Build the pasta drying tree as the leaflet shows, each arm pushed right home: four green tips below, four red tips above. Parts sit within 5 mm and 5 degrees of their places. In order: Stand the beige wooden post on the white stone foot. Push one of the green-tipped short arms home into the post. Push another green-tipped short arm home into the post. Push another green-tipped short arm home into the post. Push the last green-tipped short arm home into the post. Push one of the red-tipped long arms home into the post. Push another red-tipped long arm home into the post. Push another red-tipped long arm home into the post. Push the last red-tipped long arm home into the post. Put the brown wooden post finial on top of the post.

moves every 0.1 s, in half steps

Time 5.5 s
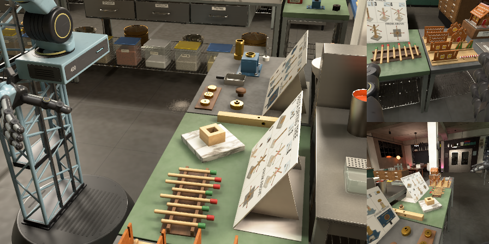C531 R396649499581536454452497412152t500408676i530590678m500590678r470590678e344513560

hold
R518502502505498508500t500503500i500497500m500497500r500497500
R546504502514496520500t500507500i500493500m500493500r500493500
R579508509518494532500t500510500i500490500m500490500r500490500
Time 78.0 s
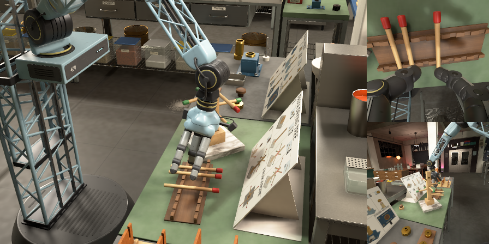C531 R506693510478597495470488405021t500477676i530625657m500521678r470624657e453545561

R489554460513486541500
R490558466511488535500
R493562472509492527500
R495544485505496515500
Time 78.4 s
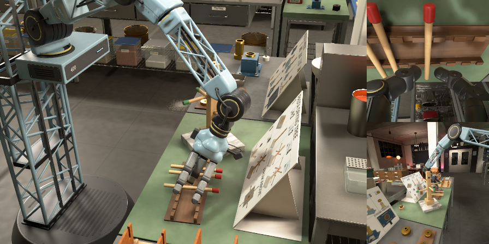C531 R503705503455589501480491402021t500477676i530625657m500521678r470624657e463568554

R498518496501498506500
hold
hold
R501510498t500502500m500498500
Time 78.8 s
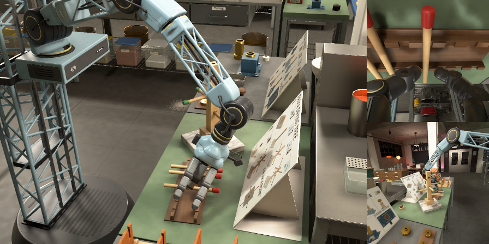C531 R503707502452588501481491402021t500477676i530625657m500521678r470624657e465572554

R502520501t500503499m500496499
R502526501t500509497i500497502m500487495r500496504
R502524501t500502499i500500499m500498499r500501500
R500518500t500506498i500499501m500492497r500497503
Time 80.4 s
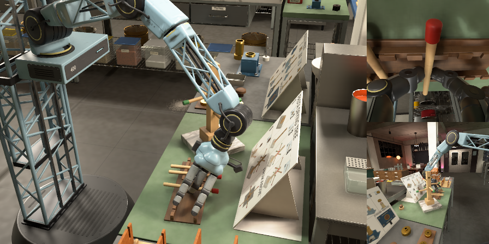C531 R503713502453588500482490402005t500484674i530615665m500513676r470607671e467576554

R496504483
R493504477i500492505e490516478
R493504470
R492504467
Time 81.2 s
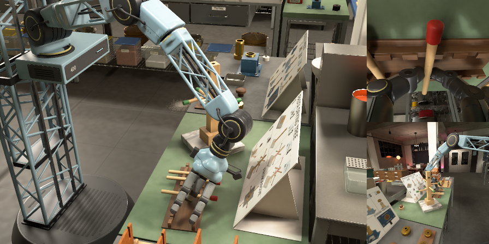C531 R502713492453588500482490402005t500484675i530610668m500512676r470607671e464579549

R495508492i500492505
Ri500492505r500496502
hold
Ri500492504r500494503
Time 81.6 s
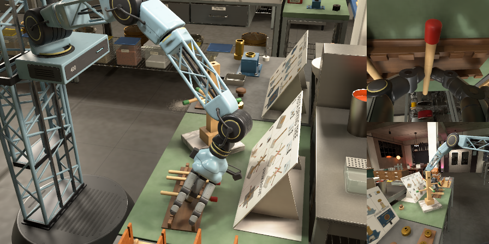C531 R501713491453588498482488402005t500484675i530607670m500512676r470604672e464579549

R497506501i500493504m500469483r500495503
R497496501
R499482502507502500500i500492505r500496502
R511458509504500490500i500493504r500499500
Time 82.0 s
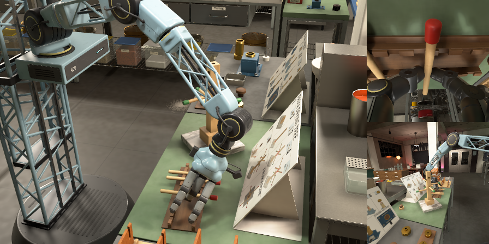C531 R501710491454589500481490402005t500484675i530601674m500512676r470598675e464578549

R527438517496496479500t500518492i500496502m500472485r500499500
R545430525489492468500t500515494i500498501m500477489r500498501
R555436529487490459500t500517493i500498501m500473487r500497501e451392522
R563438527487488452500t500521490m500469483e440394517
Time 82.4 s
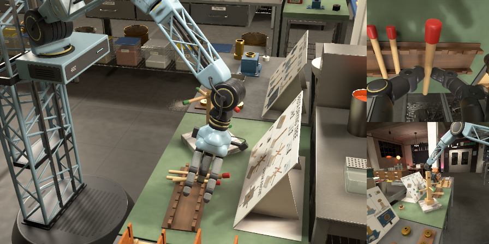C531 R512697496477597490485486402005t500484675i530598675m500513677r470596676e457558554

R571430522485484444500i500499500e435394521
R579420520484480441500r500499500e434402523
R582412520487480448500i500499500
R579412520491482457500i500498501
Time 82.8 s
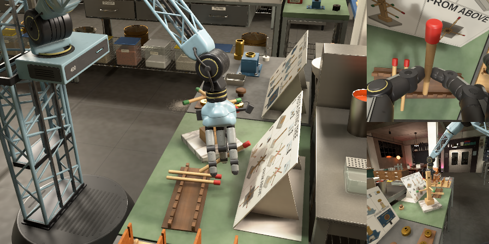C531 R530680500516596479492480402005t500484675i530596676m500513677r470594676e445539559

R577416535490486470500
R577418554490488482500
R577422570489490491500t500517493i500498500m500473486r500499500
R570424573490492496500t500512495i500497501m500481491r500497501
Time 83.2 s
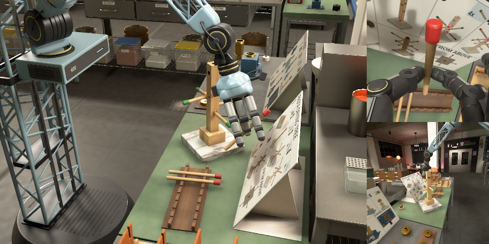C531 R546662512529592473498473404005t500484675i530594677m500513677r470593676e443530569

R564424579489492503500t500508497m500486494r500498501e517474572
R556422584485490509500r500500501e520478575
R550426591483488516500i500501500m500485494r500501500e523482577
R542436601484486523500t500510496i500502499m500483493r500501499
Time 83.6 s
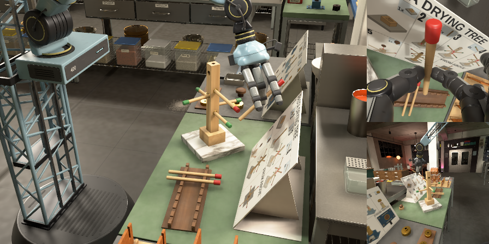C531 R558646530524591466508464407006t500484675i530593677m500513677r470593677e447525585

R531454610486486531500t500513495m500480491r500501499
R516476620486486538500t500515493m500476488
R503500626489488540500t500517492m500473486
R491518626493492542500t500519491m500470484e553536556
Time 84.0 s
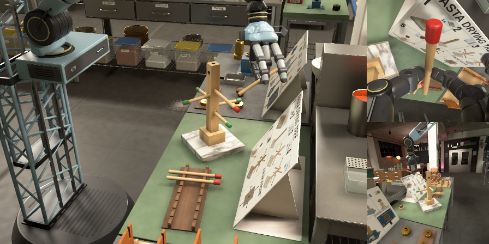C531 R561642555504592461527461412006t500484675i530594676m500513677r470594676e456526600

R484534622494494544500t500520490m500468482e557546549
R480542617495494542500e557552549
R475546609498496538500e555554548
R472544595499498537500t500520491e549552542
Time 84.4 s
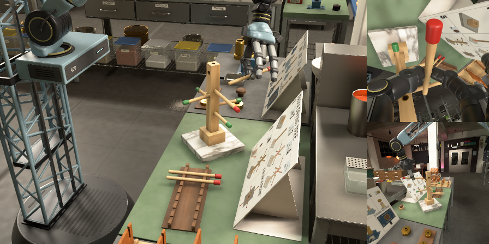C531 R557650579480589458540469414005t500484675i530594676m500513677r470594676e466536610

R469538570498498529500e538540530
R472530546499498521500
R482516522501500510500t500519491m500469483
Rt500514494i500499501m500476488r500499501
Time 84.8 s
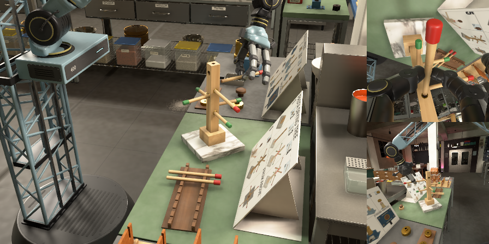C531 R552655588470585458544473414005t500484675i530594676m500513677r470594676e472541615

Rt500510496i500498501m500482491
R500500500502500501500t500507498m500486494
Rt500508497i500499500
Ri500501499r500501500
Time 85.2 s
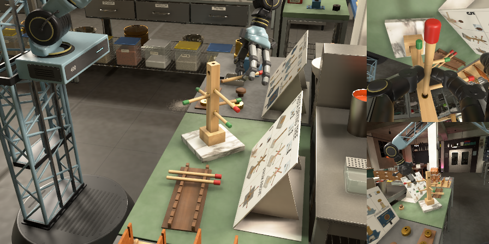C531 R552655588469586458544474414006t500483675i530592677m500513677r470593677e472541615

R497500498
R491498495
R485496491
R485498491
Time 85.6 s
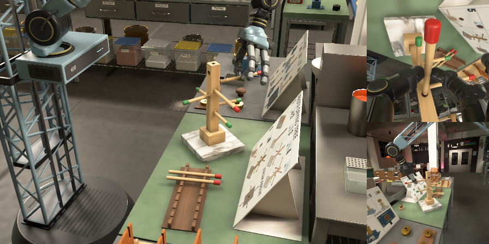C531 R550655587469586458544474414006t500483675i530594676m500513677r470594677e471540614

R485500493
R485500493
R482498491
R478498489
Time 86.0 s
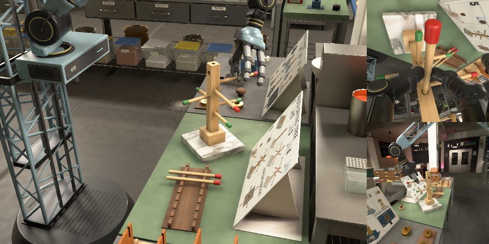C531 R547655585469586458544474414006t500483675i530594676m500513677r470594677e469538614

R475500487
R475500487
R477500488
hold
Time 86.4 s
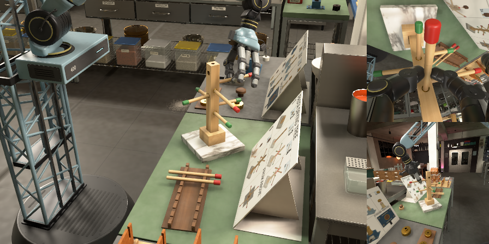C531 R542655583470586458544474414006t500483675i530594676m500513677r470594677e466534613

R497500498
hold
R498500499
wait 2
R500498500t500508497i500501500m500487494
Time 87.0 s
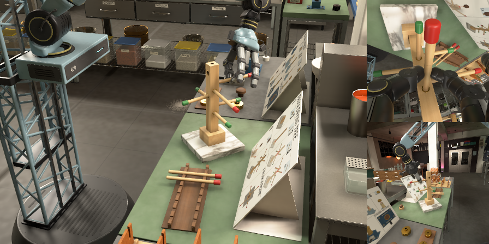C531 R542655583469586458544474414006t500483675i530594676m500513677r470594677e465534613

R502498501t500504499m500494498
Rt500499500i500499500m500500501
Ri500499500m500501500
Rt500499500
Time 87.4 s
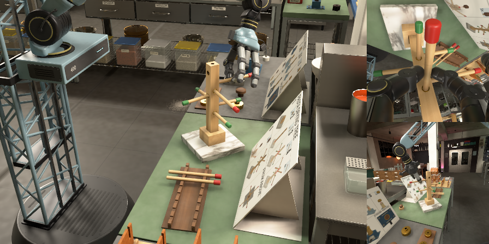C531 R542655583469586458544474414010t500482676i530593676m500515678r470594677e466534613

Rt500499500m500500499
R500498500t500498500i500502499m500502500r500502499
R500496500t500496500m500504500
R499492502
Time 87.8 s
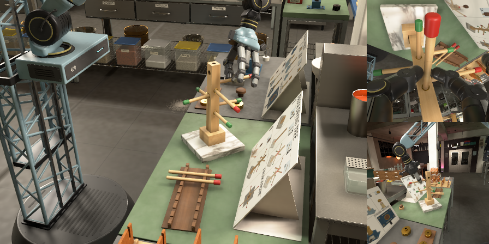C531 R542655583469586458544474414014t500480676i530595676m500517677r470595676e465534613

R498486503i500515492m500503500r500515492
R496474507i500520489m500502500r500520488
R494466506501500498500t500499500i500517490m500502500r500520487
R496462491502502492500i500515489r500514490
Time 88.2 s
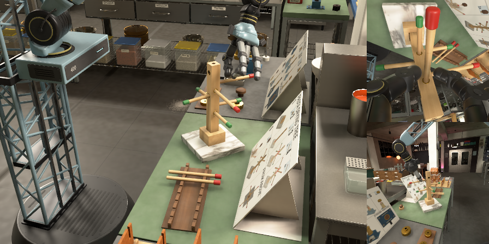C531 R541650584470586459544474414019t500477676i530612666m500520677r470614666e463531613

R498464468504504486500r500510492
R503470434508506475500i500507495r500506495
R505480404513508463500i500504497
R503488380516512456500i500503498r500503497e431454429
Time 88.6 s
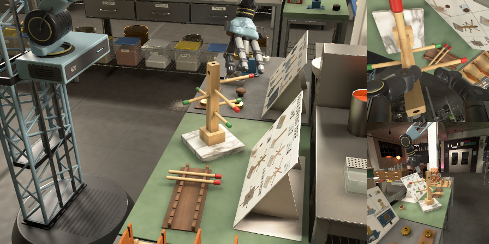C531 R542644572484592464536471411020t500477676i530623658m500520678r470623659e453523607

R500498371518514452500
R490508372519514450500e432462439
R478516379519514450500r500503497e437466461
R458524397515516453500e439470465
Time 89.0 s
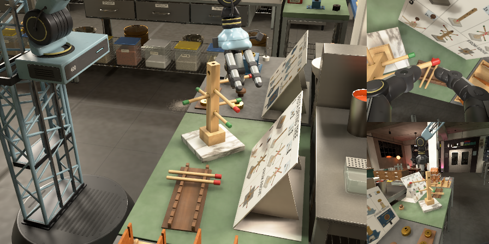C531 R541645548509596474519473406020t500477676i530625657m500521678r470622660e440516595

R442534415512516458500e440474461
R437542438506516466500e454482467
R443548456504516479500e477494476
R457560459502516497500e511514478
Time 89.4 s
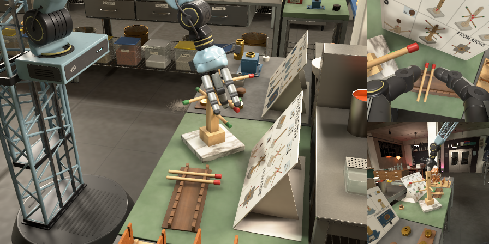C531 R528654532533592477500476403020t500477676i530625657m500521678r470622660e431512588

R464574452504520512500
R462592446510522530500
R455598447516520543500
R456592454516516547500
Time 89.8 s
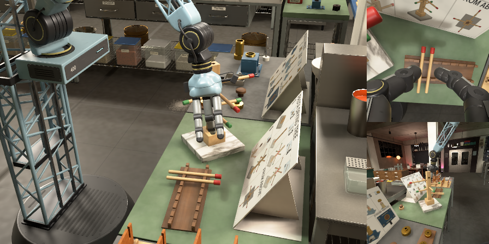C531 R519672521512597481489483402020t500477676i530625657m500521678r470622660e443523581

R463582461514514546500
R468576468514512546500
R471574471513510543500
R473572472513508541500e557604453
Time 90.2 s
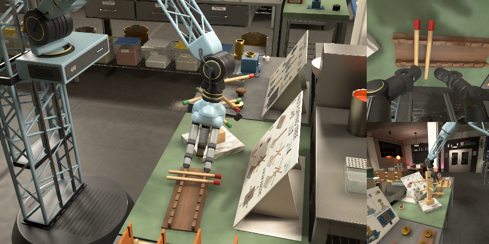C531 R510689514479598493484490402020t500477676i530625657m500521678r470622660e458543571

R475568475511506540500e551610451
R479570478509506536500e547610461
R483574482507506528500
R489556491504504517500
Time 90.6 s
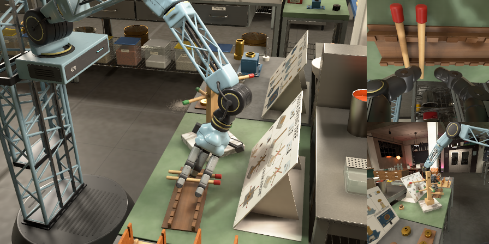C531 R505704510456590502481493402020t500477676i530625657m500521678r470622660e468566562

R495524497
hold
hold
R502502513
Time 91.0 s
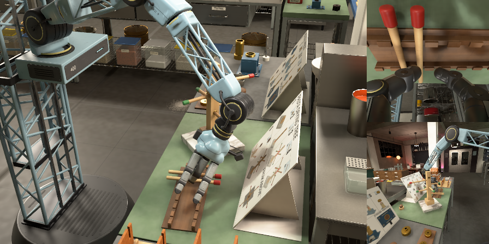C531 R504707509453588503481493402020t500477676i530625657m500521678r470622660e469570562

R503502523
R502500520
hold
hold
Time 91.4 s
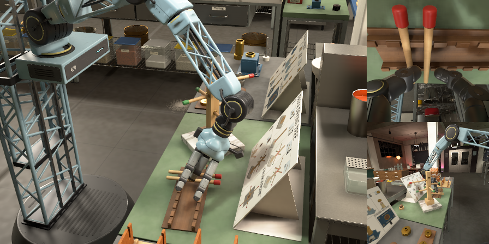C531 R505707512453588503481493402020t500477676i530625657m500521678r470622660e470569563

hold
hold
R500510500t500503500m500498501r500503497
R498522499t500503499m500497499r500502498
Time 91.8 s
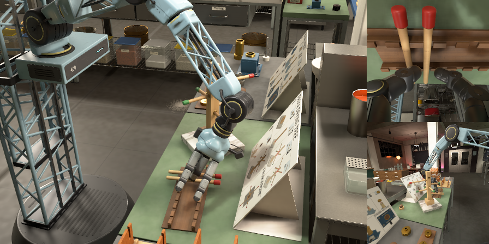C531 R505708512453588503481493402020t500477676i530625657m500520678r470622660e470569563

R500526500t500510497i500496503m500486495r500499500
R500522500t500502500i500500499m500498500r500503497
R500516500t500505498i500499501m500494498r500503497
R498512499t500508497i500495504m500489496r500501499
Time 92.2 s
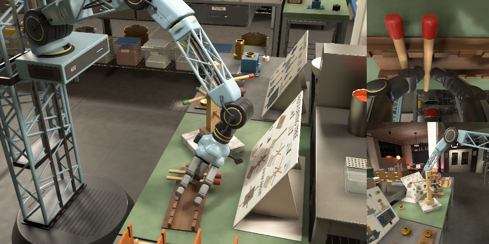C531 R505712512453588503481493402008t500483675i530623658m500514676r470619662e471573562

R500508500t500497501i500502499m500504502r500503497
Rt500496502m500506503r500503497
Rt500495502m500507503r500504497
Rt500495503
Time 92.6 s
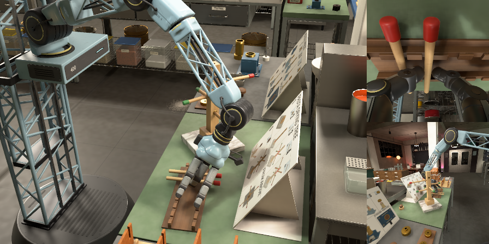C531 R505713512453588503481493402013t500482675i530624657m500518678r470617664e471573562

Rm500501500
Rm500499500r500505496
Rm500498499r500505496
Rr500504496
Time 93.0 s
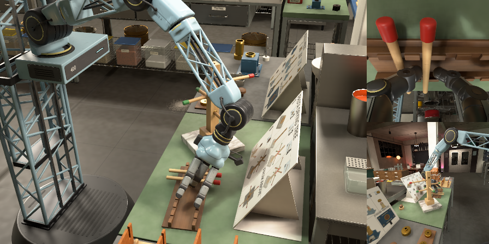C531 R505713512453588503481494402016t500480677i530624658m500519678r470622659e471573562

hold
Rt500498500r500503497
hold
Rt500499500
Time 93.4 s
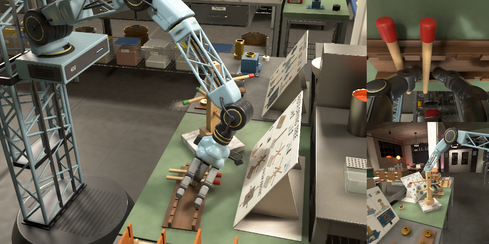C531 R505713512453588503481494402015t500479676i530624658m500518678r470622660e471573562

Rt500499500
Rt500501500m500498501r500503497
R499504502m500496500
Rm500495500
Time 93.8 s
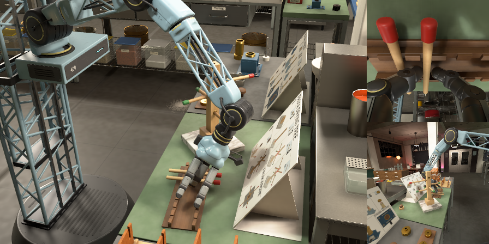C531 R505714512453588503481494402011t500481676i530624658m500515678r470621660e471573562

Rm500494500r500503497
R498500499m500495500
R498490499t500502499m500497499
R498474503499496497500t500512495i500498502m500485492r500501499
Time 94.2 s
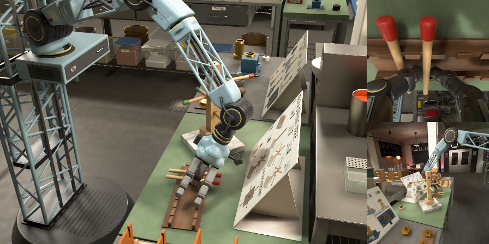C531 R505712512453588503481494402008t500481676i530624658m500512679r470621661e471573562

R493448515500490488500t500520491i500494505m500473485r500498502e480428525
R490430524498484480500t500518493i500490508m500476488r500493505e464396532
R487428529497480475500t500512496m500484493r500491507e450384532
R485438533496476472500t500513495i500492506m500480491r500492506
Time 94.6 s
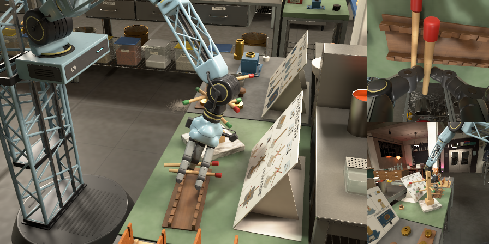C531 R503699517467594496493494400006t500483675i530615665m500512678r470613667e464554568

R484444537496474472500t500516493i500492505m500476488r500492505
R484442542496474472500t500519491i500492505m500472484r500496502
R483440543494472471500t500521490i500492505m500469482r500498501
R482440545491468469500t500522490i500492505m500467481r500495503
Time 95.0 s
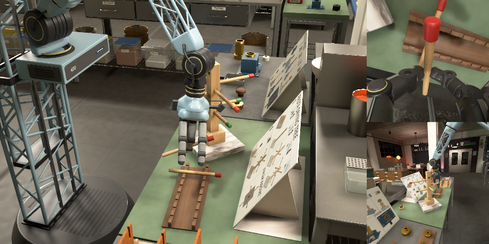C531 R500687526490599487512488401005t500483675i530605672m500511677r470607670e450532576

R481438547491466469500i500493504r500493504
R482434552490464470500r500495503
R482428557487460471500
R485420563483456473500i500498501r500498501
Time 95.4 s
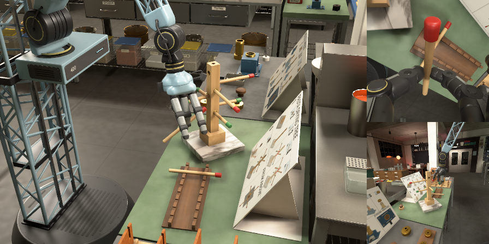C531 R497672538517596478536473411005t500483675i530600675m500511677r470601674e432513587

R488412570481452477500
R492408577481448481500
R501406583480446487500
R508406587479446492500i500499500r500498500
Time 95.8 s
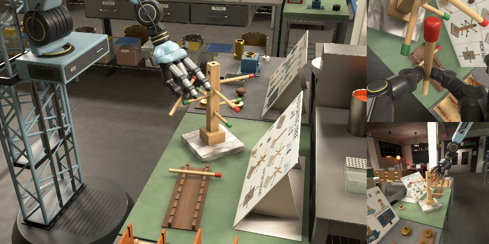C531 R497652554538589474562455436005t500483675i530598675m500511677r470599675e412500603

R512414594478444498500
R512424599476444501500i500498500r500498501
R510452598475450506500i500497501r500497501e443484540
R504478589478456510500e466492524
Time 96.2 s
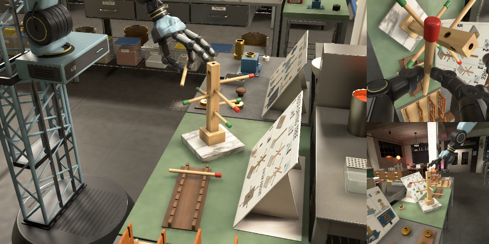C531 R500638575546585475581449473005t500483675i530595676m500511677r470596676e396494616

R503494584477456511500e483494520
R505512588473454517500e507500519
R512526592469450521500e534506514
R523540585465450526500e559512508
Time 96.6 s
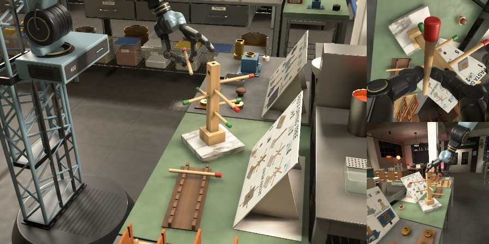C531 R502641594543586472590459514005t500483675i530595676m500511677r470594676e396494620

R533544572465452530500
R538542549472460527500
R534532525480470521500
R520518505488484512500
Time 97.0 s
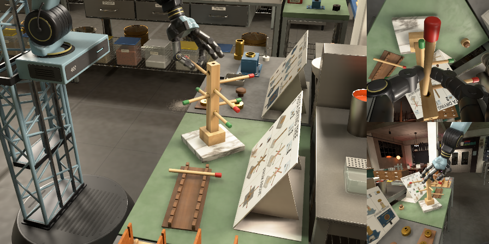C531 R509649602535587466588482544005t500483675i530595676m500511677r470594676e412498619

R509506501495494504500
R502500501t500518492i500499500m500472485r500499501
Rt500513495i500497501m500479490r500497501
Rt500509496m500485493
